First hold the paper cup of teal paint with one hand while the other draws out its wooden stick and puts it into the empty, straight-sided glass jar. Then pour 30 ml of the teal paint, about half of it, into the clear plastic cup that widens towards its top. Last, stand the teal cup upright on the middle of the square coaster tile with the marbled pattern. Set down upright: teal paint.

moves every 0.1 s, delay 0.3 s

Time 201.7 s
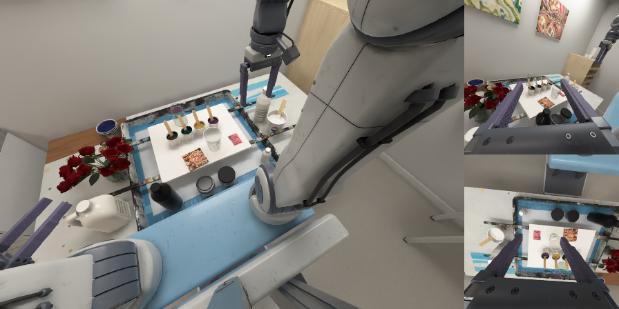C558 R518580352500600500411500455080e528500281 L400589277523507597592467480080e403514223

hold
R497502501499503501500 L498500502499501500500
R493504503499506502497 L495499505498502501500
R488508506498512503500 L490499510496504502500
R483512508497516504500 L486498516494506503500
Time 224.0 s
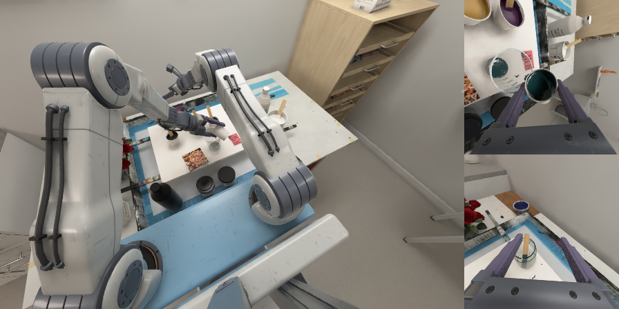C558 R412630427420554527532500595080e492558353 L486640373566567534560426530059e444536310

L501498499511500518500
L500497498511502517500
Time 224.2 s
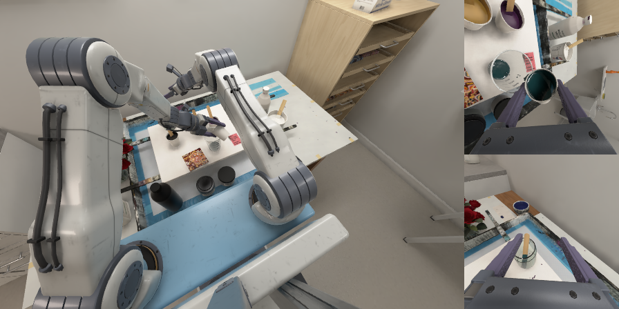C558 R412630427420554527532500595080e492558353 L486639373561570537566429526059e446534309

L499496497510506515500
L498496495509511513500
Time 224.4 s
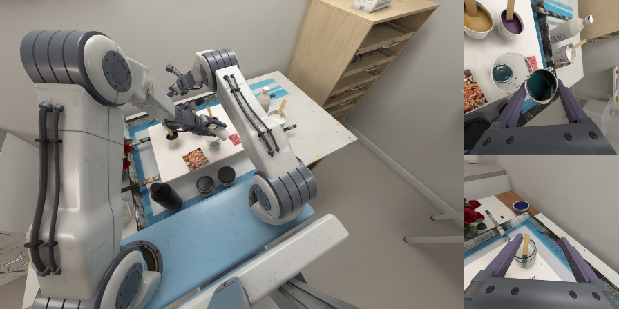C558 R412630427420554527532500595080e492558353 L486639373553573542573435522059e449532307

L497496495508514512500
L497497495508516511500
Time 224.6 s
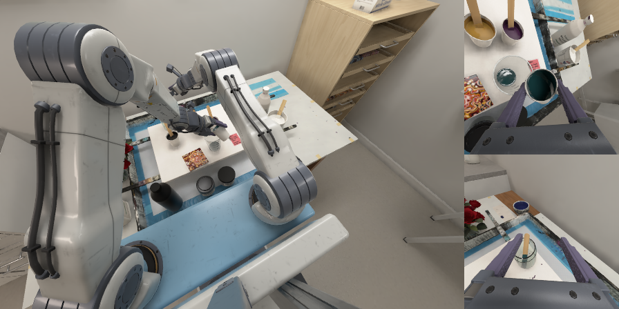C558 R412630427420554527532500595080e492558353 L486639372546576546579441517059e452529304

L497496495509516510500
L496495495509515508500
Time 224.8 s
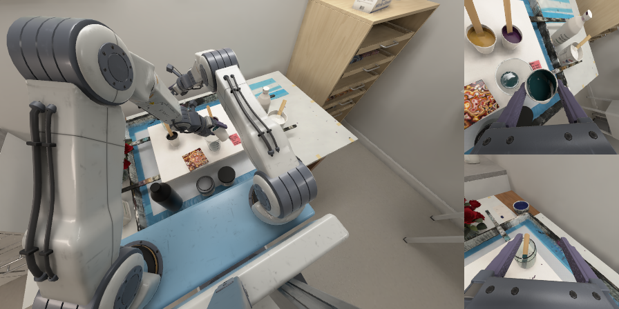C558 R412630427420554527532500595080e492558353 L486638371544577547584447508059e453527303

L497496497506510506500
hold
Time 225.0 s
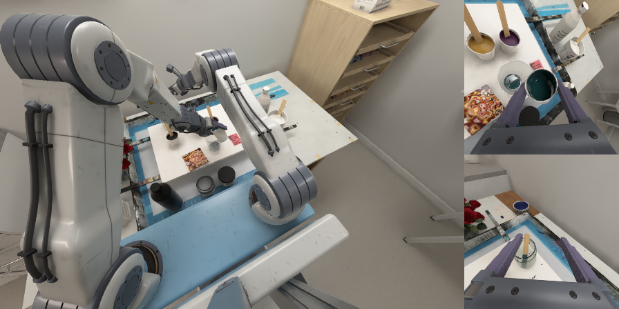C558 R412630427420554527532500595080e492558353 L486638371543577547588453497059e453527302

L500499500501502501500
hold
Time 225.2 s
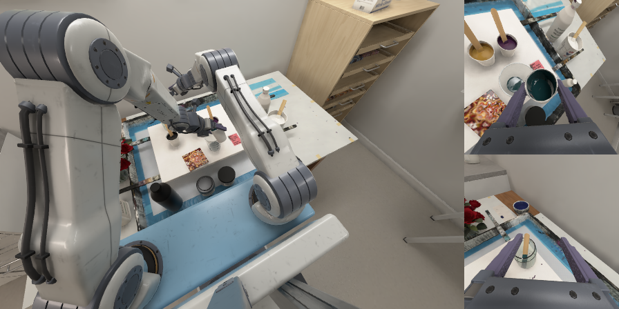C558 R412630427420554527532500595080e492558353 L485637370543577547590457487059e453526301

hold
hold
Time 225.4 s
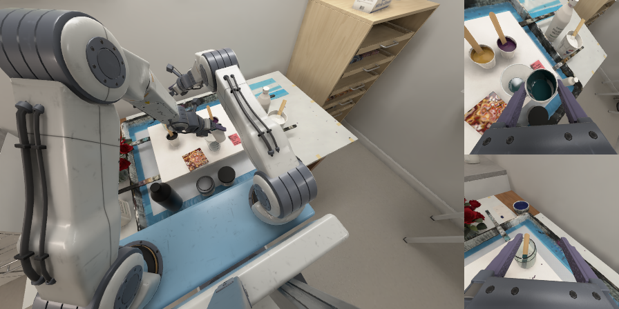C558 R412630427420554527532500595080e492558353 L485637370543577547590459484059e452525301

hold
hold
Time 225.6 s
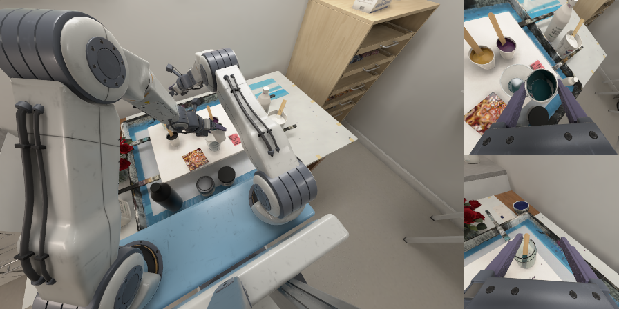C558 R412630427420554527532500595080e492558353 L485636370543577547590459484059e452525301

hold
hold
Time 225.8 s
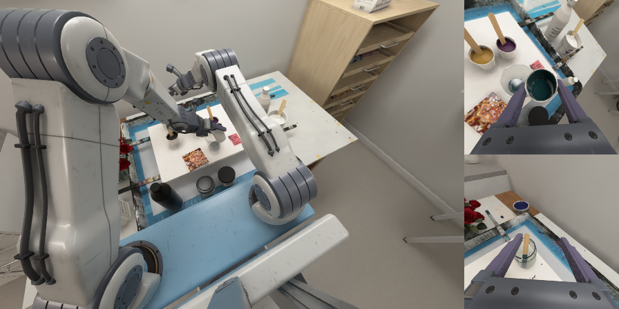C558 R412630427420554527532500595080e492558353 L485636370544577547590459484059e452525301

hold
hold
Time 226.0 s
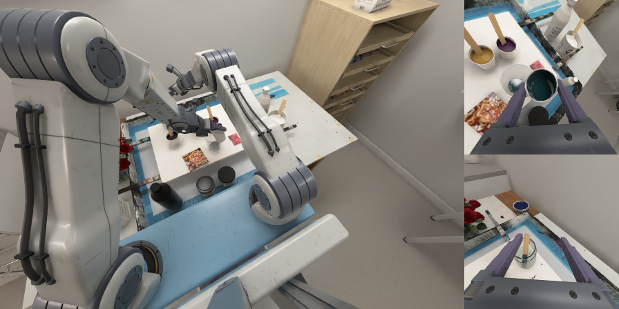C558 R412630427420554527532500595080e492558353 L485636370544577547590459484059e452525301

L499499499502503501500
L498497498505506503500
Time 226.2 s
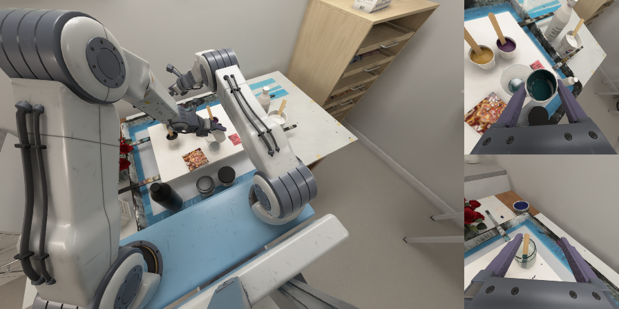C558 R412630427420554527532500595080e492558353 L485636370544577547590459484059e452525301

L496494498508510505500
L495492497510513507500
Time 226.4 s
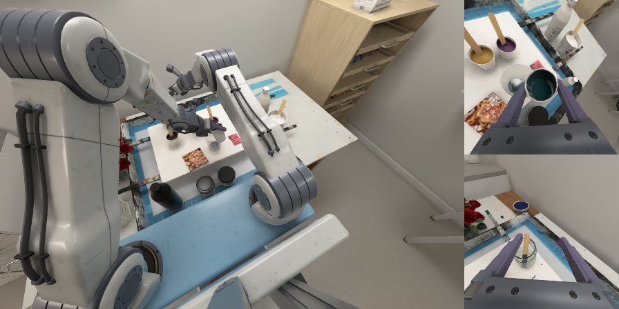C558 R412630427420554527532500595080e492558353 L485636370544577547590459483059e452525301

L492492497512515508500
L489493495513516508500
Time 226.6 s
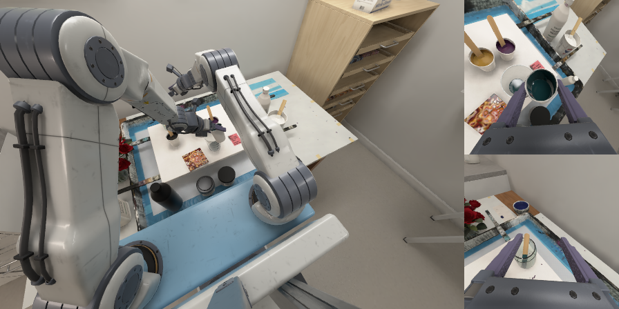C558 R412630427420554527532500595080e492558353 L484636369544576548590462478059e452525301

L481495493514516508500
L473496491515515507500
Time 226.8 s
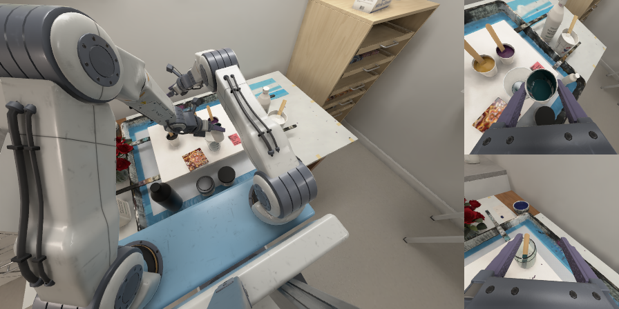C558 R412630427420554527532500595080e492558353 L483635369545575549589467469059e451524300

L463498488516515506500
L456502486516514505500
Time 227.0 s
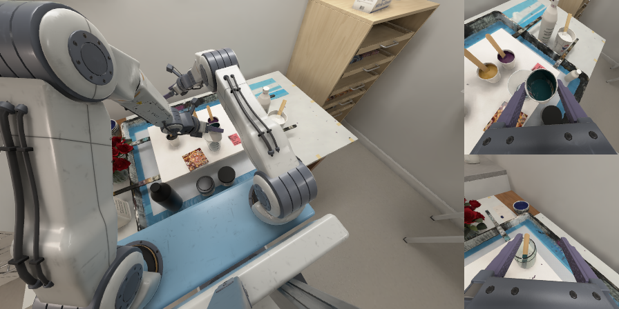C558 R412630427420554527532500595080e492558353 L481633368546573550587474458059e450523299

L456515486513512505500
L460528487511510504500
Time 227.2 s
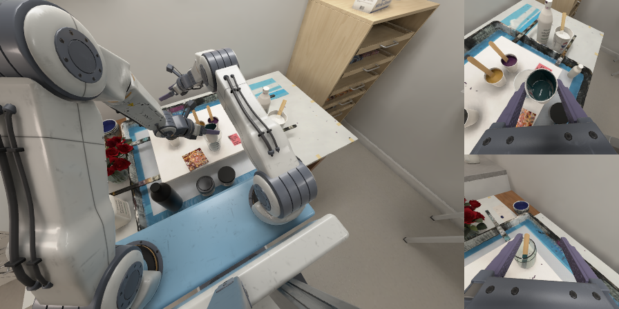C558 R412630427420554527532500595080e492558353 L476633366547570553584482448059e447523299

L469539489507507503500
L475543491505505502500
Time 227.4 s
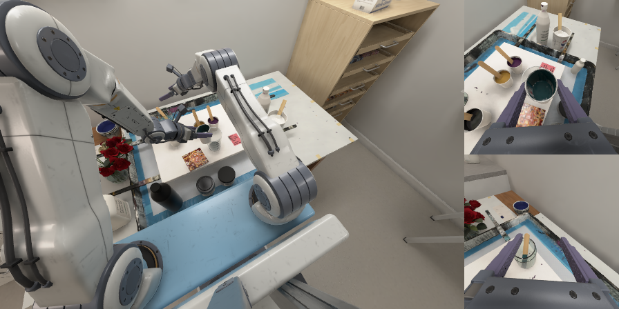C558 R412630427420554527532500595080e492558353 L468633364550567555580490440059e441523299

L481542494
L485540495502501501500
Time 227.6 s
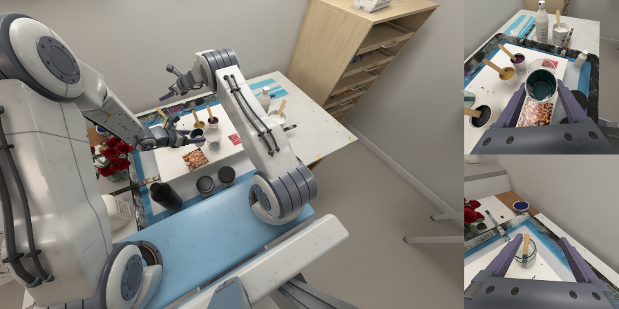C558 R412630427420554527532500595080e492558353 L462639362552565556576495435059e435527302

L488536496
L490531496501501501500
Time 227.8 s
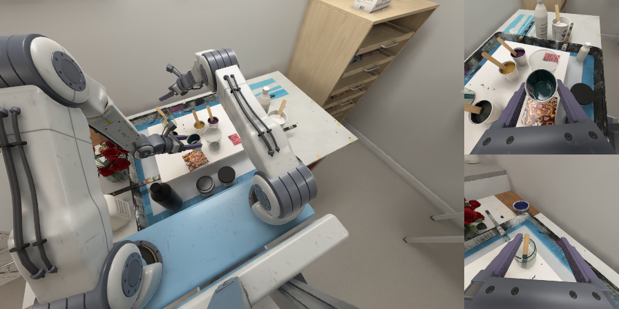C558 R412630427420554527532500595080e492558353 L458646360552564556574498433059e430533306

L492524497
L495517498501501500497
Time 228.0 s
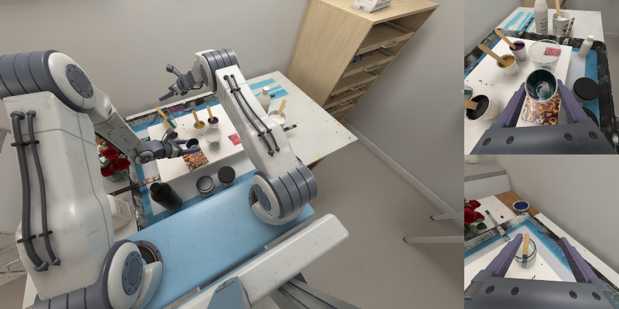C558 R412630427420554527532500595080e492558353 L455653360553563557574499433059e426539309

L497509499500500500500
hold
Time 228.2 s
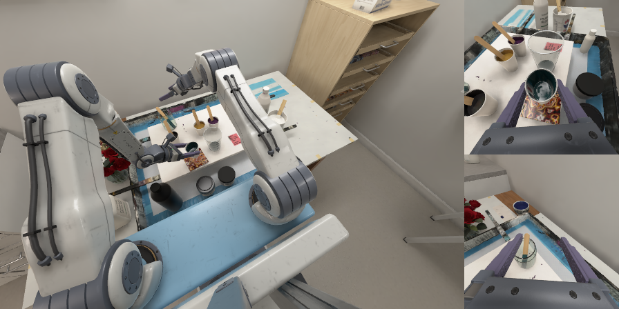C558 R412630427420554527532500595080e492558353 L454658359553563557574500432059e424545312

hold
hold
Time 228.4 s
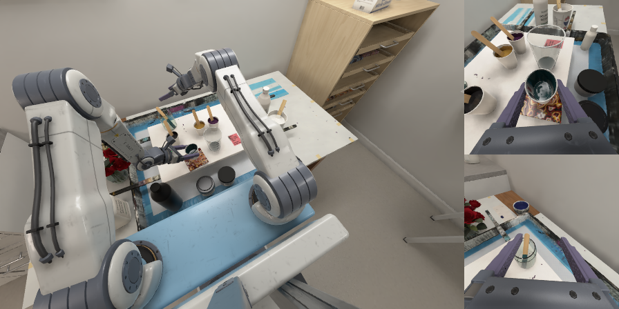C558 R412630427420554527532500595080e492558353 L453661359553563557573500432059e422548313

hold
hold
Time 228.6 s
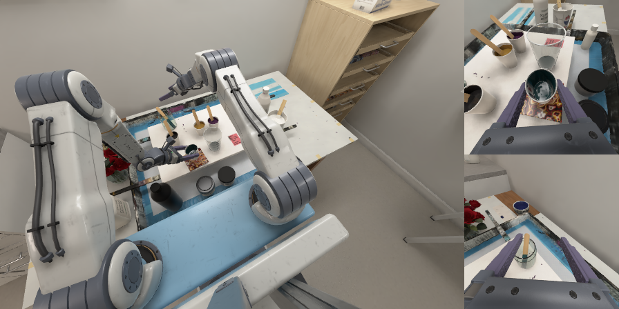C558 R412630427420554527532500595080e492558353 L452662359553563557573500432058e422549313

hold
hold
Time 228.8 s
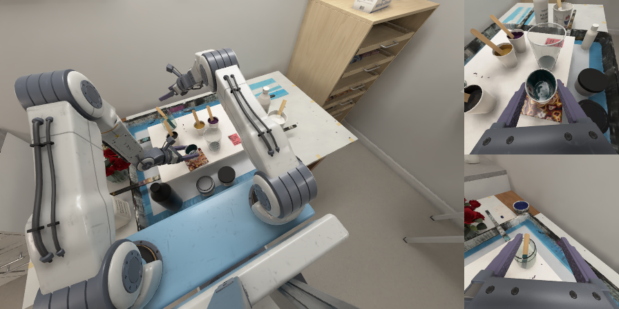C558 R412630427420554527532500595080e492558353 L452662359553563557573500432058e422549313

hold
L500503500
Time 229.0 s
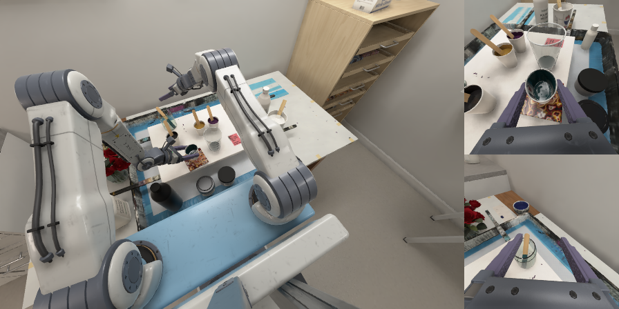C558 R412630427420554527532500595080e492558353 L452662359553563557573500432058e422549313

L500507500
L500510500
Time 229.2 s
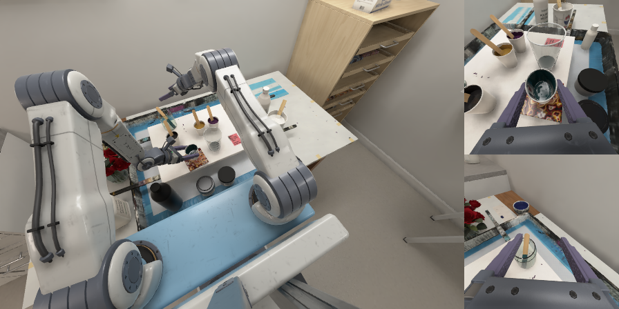C558 R412630427420554527532500595080e492558353 L452662359553563557573500432058e422549313

L500511499
L500510500
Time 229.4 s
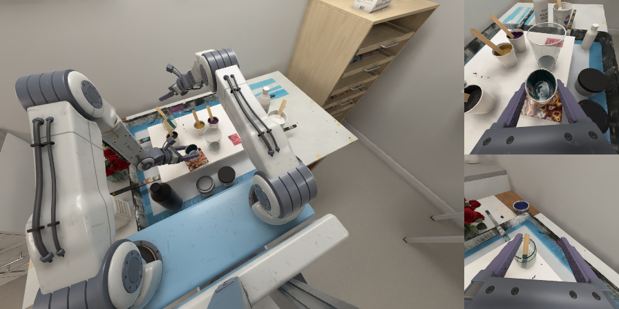C558 R412630427420554527532500595080e492558353 L452662359553563557573500432058e422549313

L500508500
L500506500
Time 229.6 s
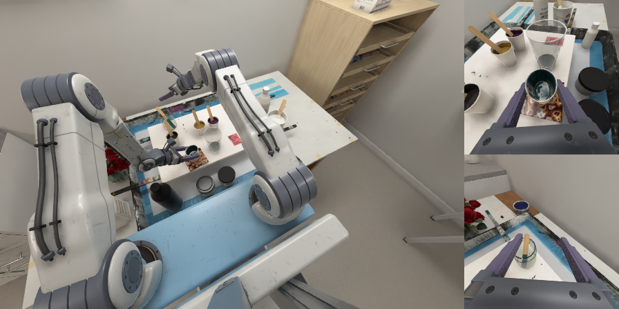C558 R412630427420554527532500595080e492558353 L453664359553563557573500432058e421550314

L500504500
hold
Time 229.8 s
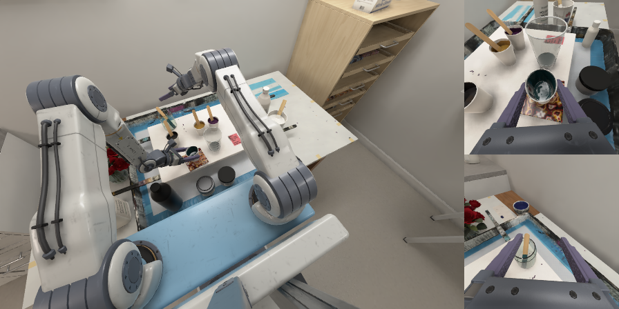C558 R412630427420554527532500595080e492558353 L452666359553563557573500432058e421552315

hold
L500501499
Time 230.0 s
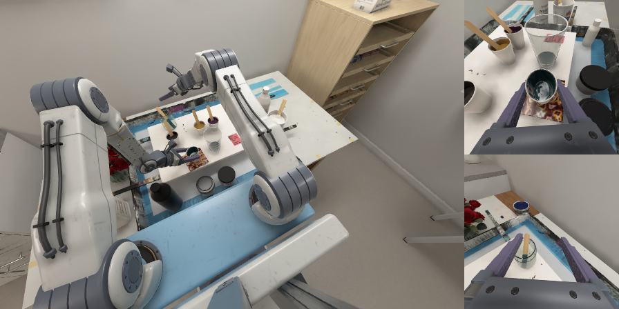C558 R412630427420554527532500595080e492558353 L452667359553563557573500432058e421553315

hold
hold
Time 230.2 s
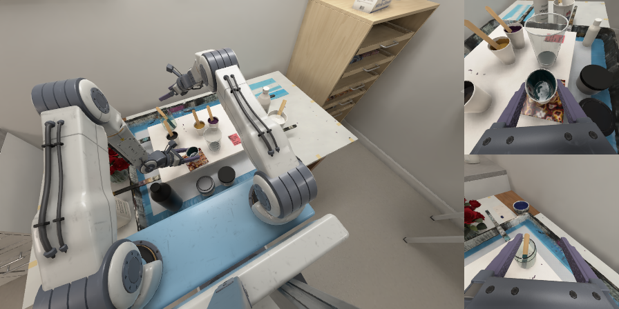C558 R412630427420554527532500595080e492558353 L452667359553563557573500432058e421554315

hold
L500500500500500500500
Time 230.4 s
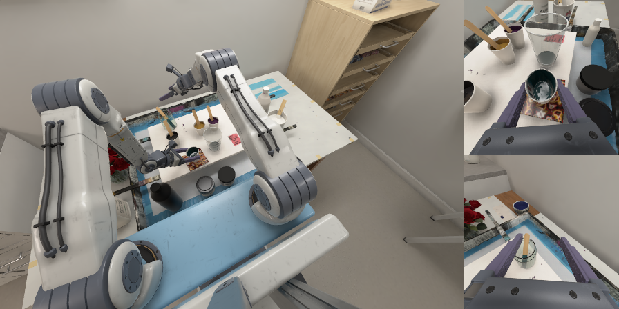C558 R412630427420554527532500595080e492558353 L452667359553563557573500432058e421554315

L500500500500500500522
hold
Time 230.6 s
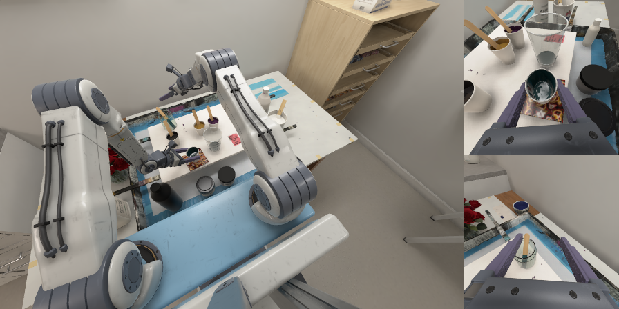C558 R412630427420554527532500595080e492558353 L452667359553563557573500432058e421554315

hold
hold
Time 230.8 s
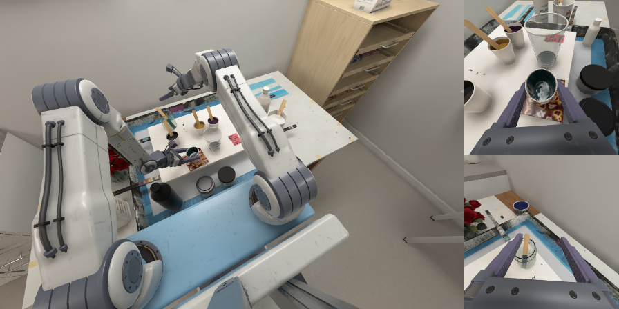C558 R412630427420554527532500595080e492558353 L452667359553563557573500432060e421554315

hold
L498495497
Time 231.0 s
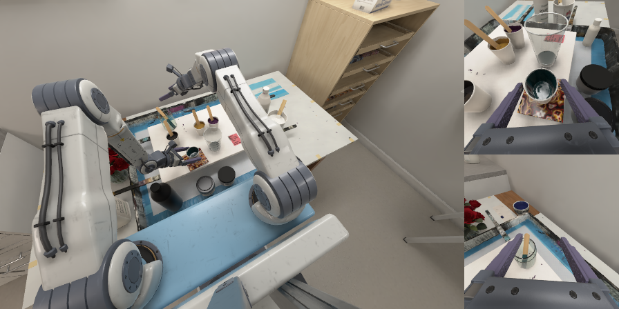C558 R412630427420554527532500595080e492558353 L452667359553563557573500432080e421554315

L495489494
L491480489
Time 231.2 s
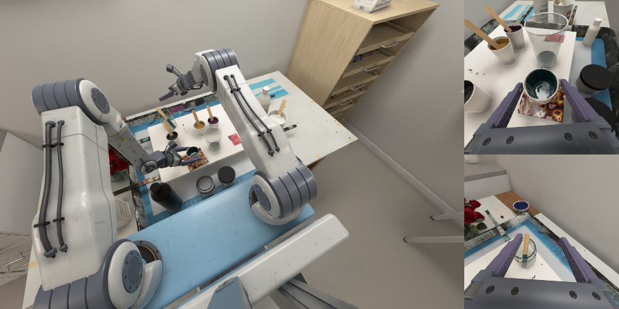C558 R412630427420554527532500595080e492558353 L452667359553563557573500432080e421554315

L487472486
L485465484
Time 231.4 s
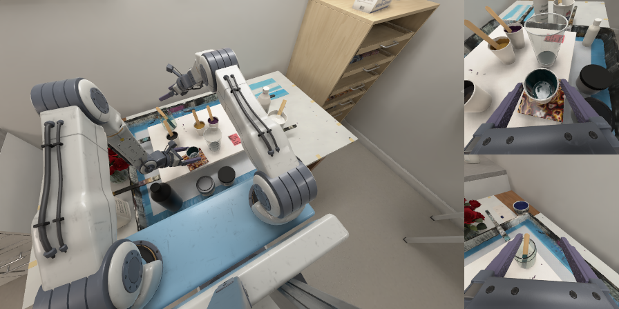C558 R412630427420554527532500595080e492558353 L452667358553563557573500432080e421554315

L485459484
L486455485
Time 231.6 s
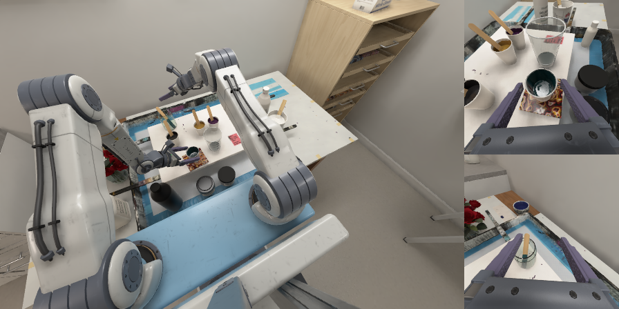C558 R412630427420554527532500595080e492558353 L451663356553563557573500432080e420551314

L488454487
L492460490
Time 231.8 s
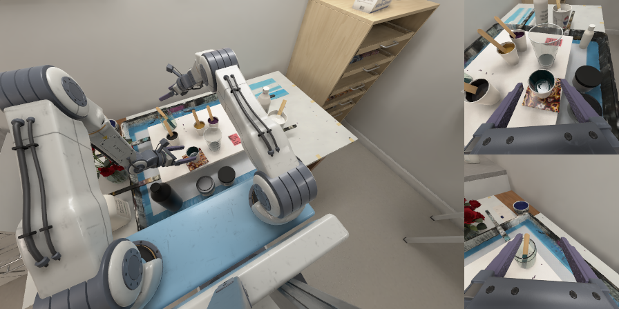C558 R412630427420554527532500595080e492558353 L448657353553563557574500432080e418546310

L494470493
L497482496
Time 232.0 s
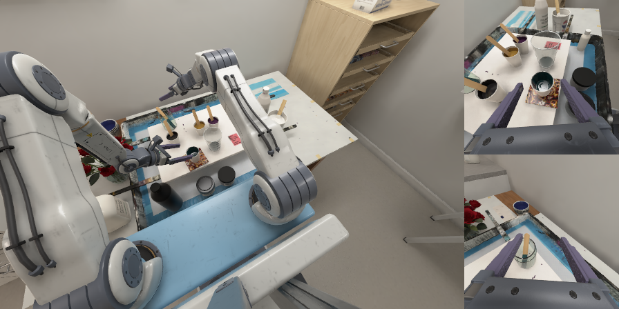C558 R412630427420554527532500595080e492558353 L445649351553563557574500432080e417538305

hold
hold
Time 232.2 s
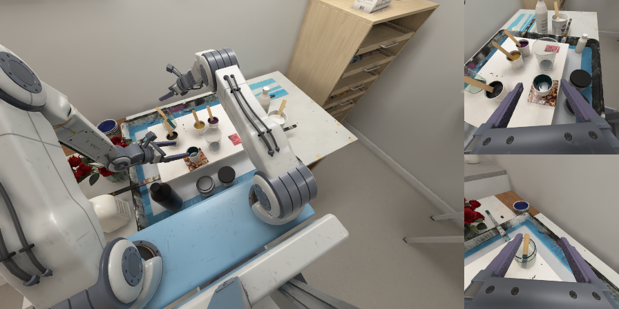C558 R412630427420554527532500595080e492558353 L444642349552563557574500432080e417531300

hold
hold
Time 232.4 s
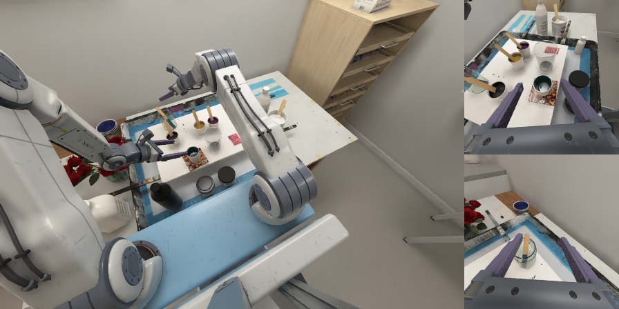C558 R412630427420554527532500595080e492558353 L443639349552563557574500432080e417528297

hold
hold
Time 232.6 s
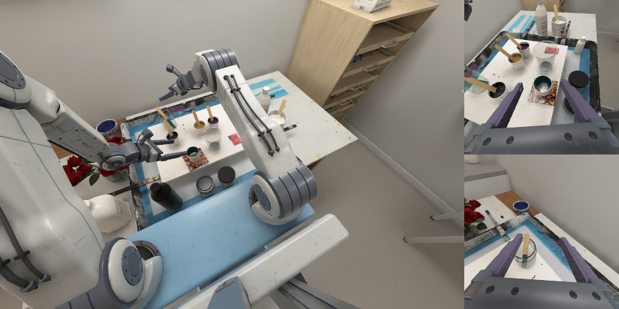C558 R412630427420554527532500595080e492558353 L443639348553563557574500432080e417527297

hold
hold
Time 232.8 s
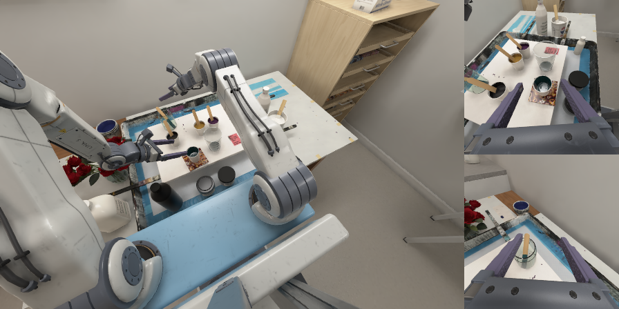C558 R412630427420554527532500595080e492558353 L443639348553563557573500432080e417527297

hold
hold
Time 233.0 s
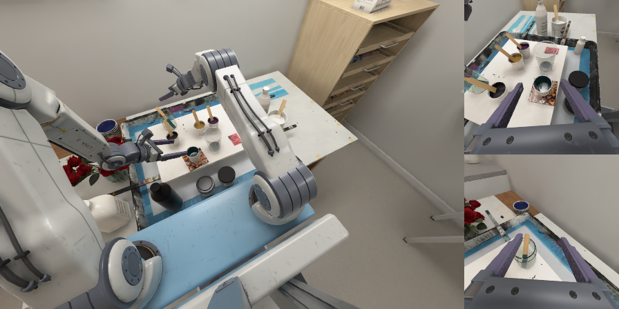C558 R412630427420554527532500595080e492558353 L443639348553563557573500432080e417527297

hold
hold
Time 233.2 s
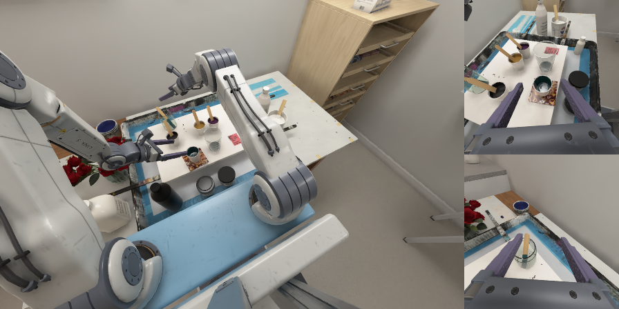C558 R412630427420554527532500595080e492558353 L443639349553563557573500432080e417527297

hold
hold
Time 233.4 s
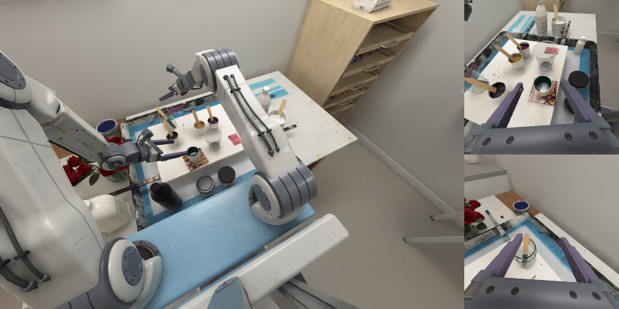C558 R412630427420554527532500595080e492558353 L443639349553563557573500432080e417527297

hold
hold
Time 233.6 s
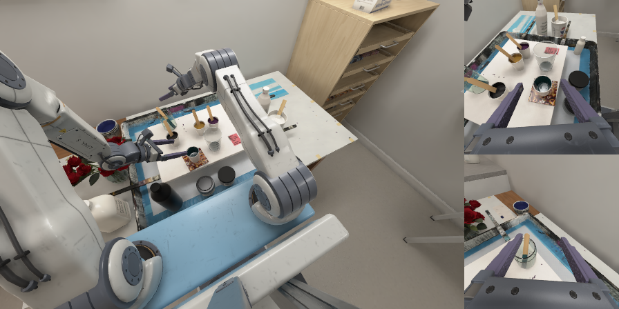C558 R412630427420554527532500595080e492558353 L443639349553563557573500432080e417527297

hold
